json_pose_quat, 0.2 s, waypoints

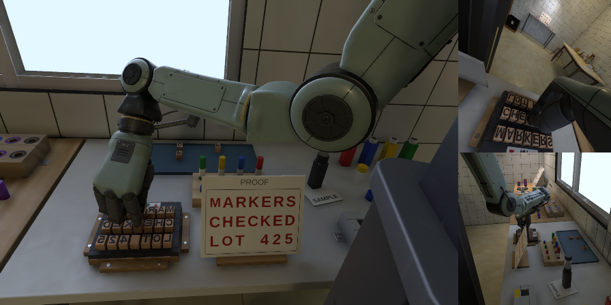R 106 429 61, 1 1 -100, -100 -2 -1, 0, tips 18 49 149, 23 62 150, 8 52 88, -13 48 78. Base. Camera -239 199 470, 83 14 -54, 22 -97 8
{"arm": {"position": [0.106, 0.429, 0.061], "rotation": [0.005, -0.713, 0.702, -0.001], "gripper": 0.000, "thumb": [0.018, 0.049, 0.149], "index": [0.023, 0.062, 0.150], "middle": [0.008, 0.052, 0.088], "ring": [-0.013, 0.048, 0.078]}, "base": [0.000, 0.000, 0.000]}

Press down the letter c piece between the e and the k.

{"arm": {"position": [0.105, 0.428, 0.067], "rotation": [0.001, -0.708, 0.707, -0.002], "thumb": [0.020, 0.055, 0.147], "index": [0.023, 0.057, 0.149], "middle": [0.008, 0.052, 0.089], "ring": [-0.014, 0.049, 0.077]}, "base": [0.000, 0.000, -0.001]}
